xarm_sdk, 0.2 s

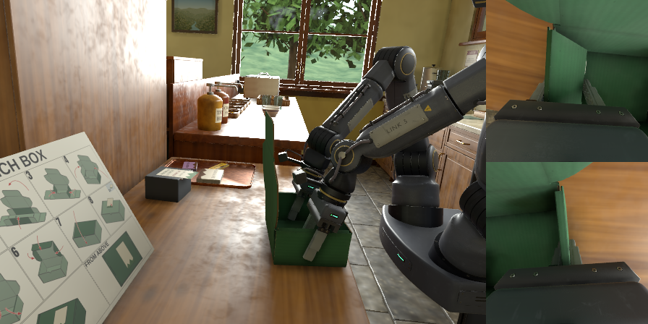R 471 -4 20, 31 2 -95, 4 -100 0, 9. L 461 206 33, 34 1 -94, 5 -100 0, 62. Base. Camera 604 945 419, 1 -97 -26, -100 -3 5
right.set_servo_cartesian([470.6, -4.3, 20.0, -179.8, -18.0, 2.3])
right.set_gripper_position(69)
left.set_servo_cartesian([460.9, 206.5, 33.3, 179.7, -19.7, 2.9])
left.set_gripper_position(481)
base.move(0.0, 0.0, 0.0)

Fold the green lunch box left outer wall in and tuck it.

right.set_servo_cartesian([471.8, -3.5, 10.3, -179.7, -19.7, 2.1])
right.set_gripper_position(0)
left.set_servo_cartesian([462.4, 213.6, 28.7, 180.2, -19.5, 2.8])
left.set_gripper_position(404)
base.move(0.1, 0.1, 0.0)
